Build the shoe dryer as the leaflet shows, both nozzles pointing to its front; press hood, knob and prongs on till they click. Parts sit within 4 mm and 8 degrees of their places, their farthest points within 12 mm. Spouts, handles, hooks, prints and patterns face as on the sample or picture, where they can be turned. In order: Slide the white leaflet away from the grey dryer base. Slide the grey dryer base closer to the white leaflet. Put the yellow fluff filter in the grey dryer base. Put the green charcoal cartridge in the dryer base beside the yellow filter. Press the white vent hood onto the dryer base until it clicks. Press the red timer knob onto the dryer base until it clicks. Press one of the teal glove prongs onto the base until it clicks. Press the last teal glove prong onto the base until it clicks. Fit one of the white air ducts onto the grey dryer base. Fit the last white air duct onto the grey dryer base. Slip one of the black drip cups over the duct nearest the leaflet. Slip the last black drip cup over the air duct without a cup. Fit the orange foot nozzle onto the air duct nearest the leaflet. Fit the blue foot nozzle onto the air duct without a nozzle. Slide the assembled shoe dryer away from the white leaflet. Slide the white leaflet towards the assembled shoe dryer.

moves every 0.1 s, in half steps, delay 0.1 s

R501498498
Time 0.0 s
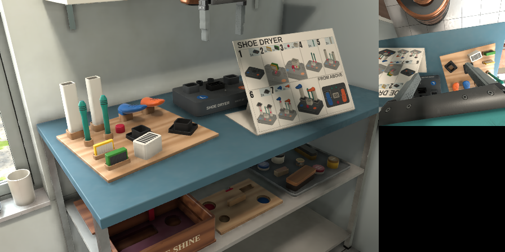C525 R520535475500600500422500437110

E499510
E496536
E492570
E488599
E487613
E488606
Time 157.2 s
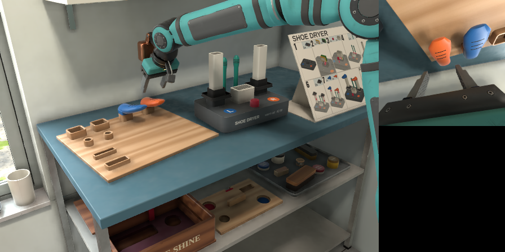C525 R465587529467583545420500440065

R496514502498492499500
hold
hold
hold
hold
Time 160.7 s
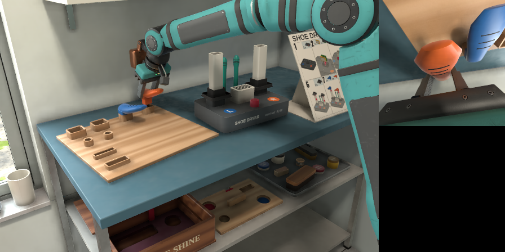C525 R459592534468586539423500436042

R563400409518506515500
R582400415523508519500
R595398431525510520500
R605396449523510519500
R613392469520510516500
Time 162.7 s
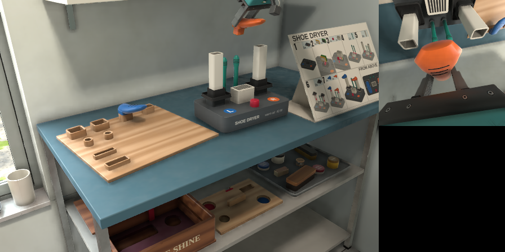C525 R542536539460576552420499440042

R580534509476520482500
R552542499480518486500
R527542496
R510534495
R502520497
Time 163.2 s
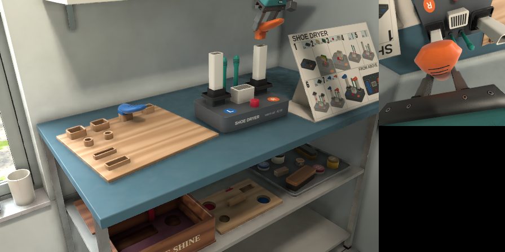C525 R558542542474586544414499449042

hold
hold
hold
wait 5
R499498495
hold
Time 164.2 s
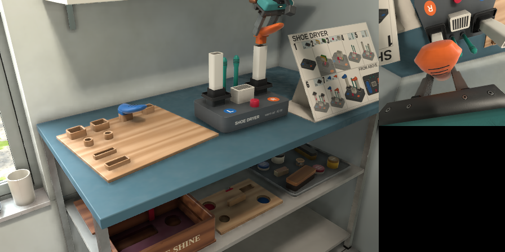C525 R558545542475587543413499450042

hold
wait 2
R499500497
R499506497502498501500
R499510497
R501512498
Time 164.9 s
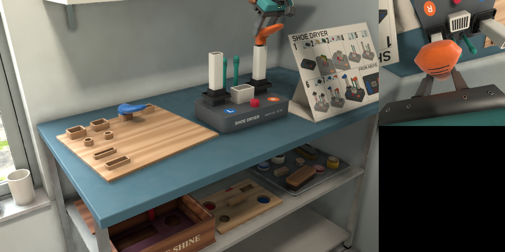C525 R558546542474587543413499450042

R501516498
R502520497
R500526496
R499528497
R499528497
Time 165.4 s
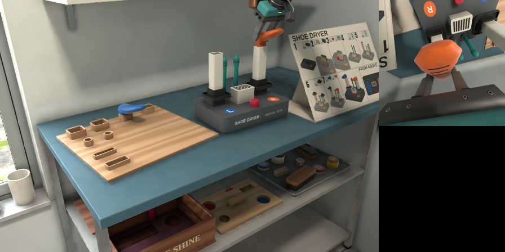C525 R558550542474586544414499450042

R498524499498500499500
R498516499
hold
hold
R498502499
R499500497500500500517
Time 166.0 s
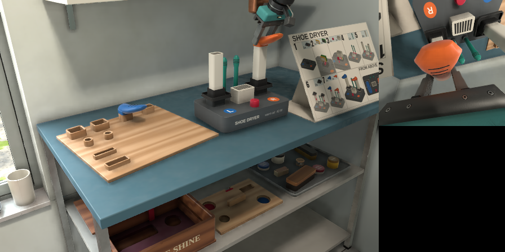C525 R558553542475586544414500450042

R499498497
hold
R502492497
hold
hold
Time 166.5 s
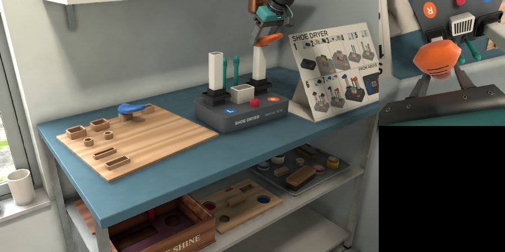C525 R558553542475586543414500450059

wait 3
R504480489
R510460478
R517436466
R517422459502500501500
R490422457507496504500
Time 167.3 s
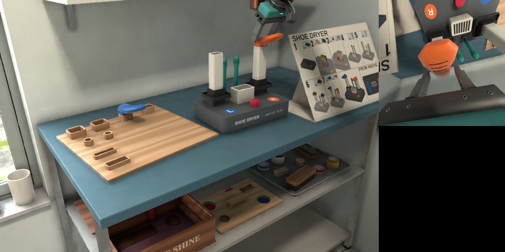C525 R559549540475586543414500450059

R453432458510494506500
R407456464517488510500
R374480469521486512500
R355506472521484515500
R348520471521486516506
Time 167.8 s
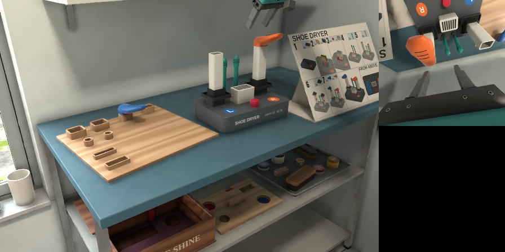C525 R550538533469582548416500446059

R348532468520486516500
R349538465518486515500
R352544462517488515500
R353546462513488512500
R355552458511490511500
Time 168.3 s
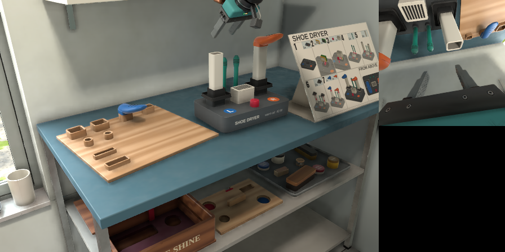C525 R519544527457571555421500438065

R357554458511490509500
R362562454508492506500
R365566455
R369574456497494500500
R370578461491496495500
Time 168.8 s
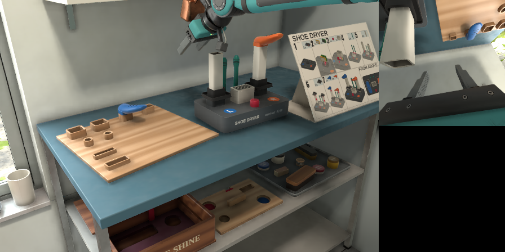C525 R492555519451566557425501434065

R370580466487498491500
R369580472485500487500
R370582478485500487500
R373582483485502487500
R380584487488504489500
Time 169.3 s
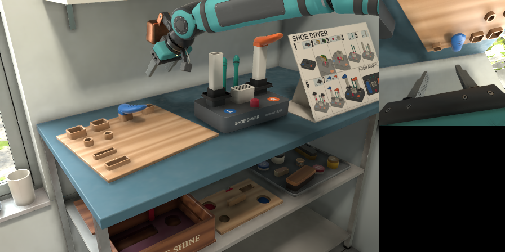C525 R468571514455574551425500434065

R391584494491504492500
R412578500494504495500
R437570506496504499500
R459552508
R478536508
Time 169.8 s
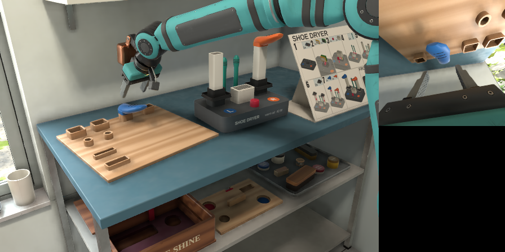C525 R449586513460578548423500436065

R491520505
R497508503500500500500
hold
hold
hold
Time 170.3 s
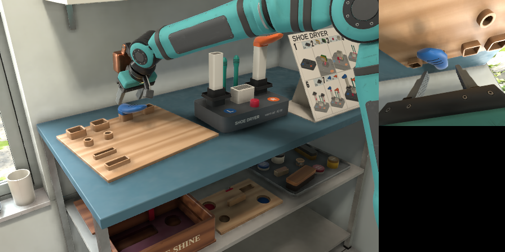C525 R447590514461579548423500436065

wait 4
R504498501
hold
hold
R498508509
R492522516
R481540526
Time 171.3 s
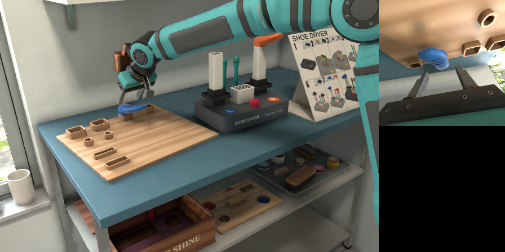C525 R447591515461579548423500436065

R476550532
R476550532
R480542527
R486530520500500500500
R491518511500500500460
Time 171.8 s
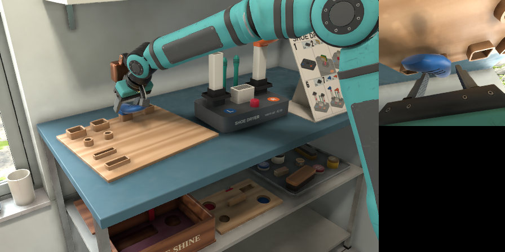C525 R442600520461579547423500436065

R495510506500500500460
R497504503500500500460
R499502502500500500460
R499502502500500500490
R502502501500500500490
R502502501500500500490
hold
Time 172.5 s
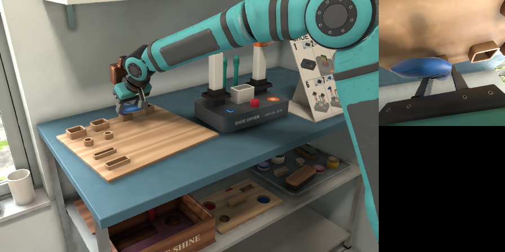C525 R442602521461579547423500436042

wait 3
R499500502498500499500
R499496502495500496500
R499492502494500495500
R499484502494500495500
R500468503
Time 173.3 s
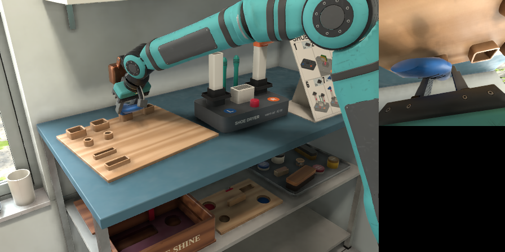C525 R441602521463581545423500436042

R503448500
R510428498
R522412495502502504500
R550402484505504504500
R579400477508506506500
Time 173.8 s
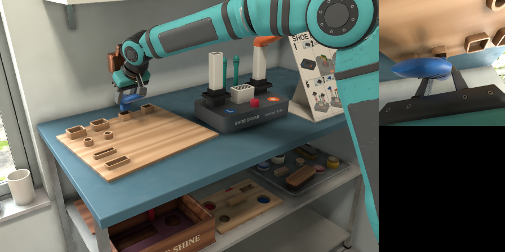C525 R443590521463582545423500437042

R602402470509508508500
R617406466509510508500
R623412467509510507500
R626416468510510507500
R627418470510510507500
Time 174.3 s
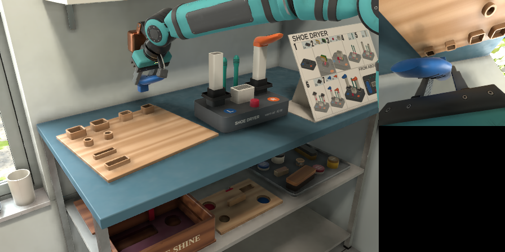C525 R464572515462577552419500441042

R627416472508508506500
R626412479505508503500
R624406486502508501500
R620404497498508496500
R619402505494508494500
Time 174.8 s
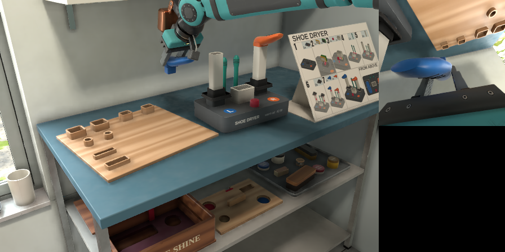C525 R487556512463574556416499445042

R620404514490506493500
R622412521488506492500
R622432527486506491500
R618456530486506492500
R596490528
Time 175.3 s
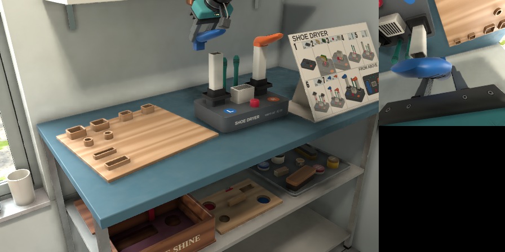C525 R507542515468579552414500448042

R569514521491502495500
R540526512
R520524505
hold
R504506498
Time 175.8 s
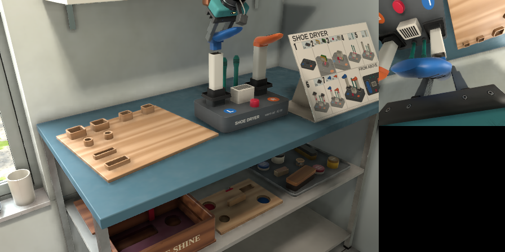C525 R518544519471582549414499449042

hold
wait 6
R499498497
hold
hold
hold
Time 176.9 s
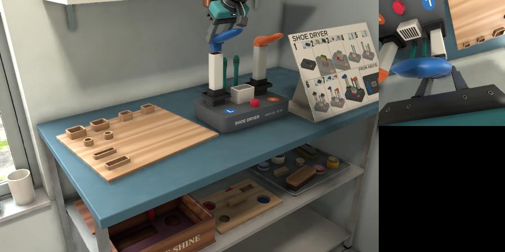C525 R518545519471582549414499449042

hold
R502502497502500501500
R502506497
R502510497
R501512498502500501500
R501516498
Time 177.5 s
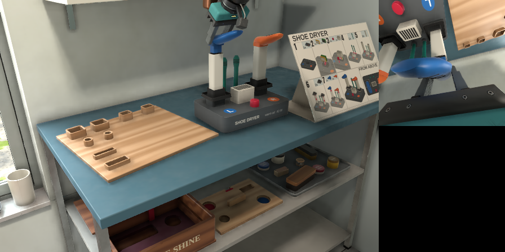C525 R518546518471582549414499449042

R501520498
R501526498
R501530498
R500530500
R500526500498500499500
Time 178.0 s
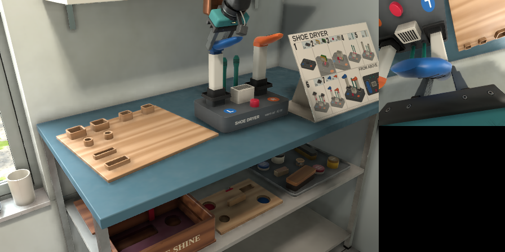C525 R518552518470581550414499449042

hold
hold
hold
R500504500
R501500498499500502517
R501498498
